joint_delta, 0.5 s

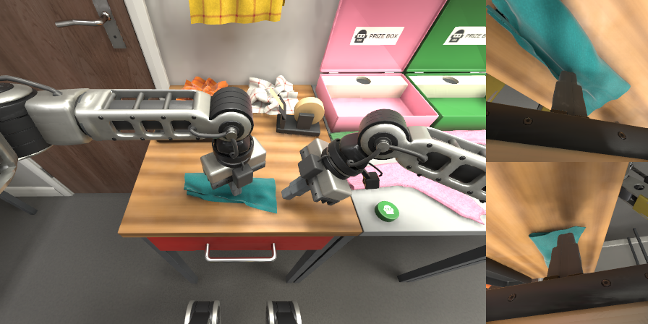R joints 45 53 -62 122 -101 67 144, 346 -98 843, 0 52 -85, -100 -7 -4, 0. L joints 75 20 -91 107 -106 88 115, 361 16 837, 1 -1 -100, 47 -88 1, 0. Torso joints 382. Base. Head 0 52. Camera 115 0 1248, 62 0 -79, 0 -100 0

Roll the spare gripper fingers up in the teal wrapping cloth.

R491434474486438496553500 L499521500509499497489501
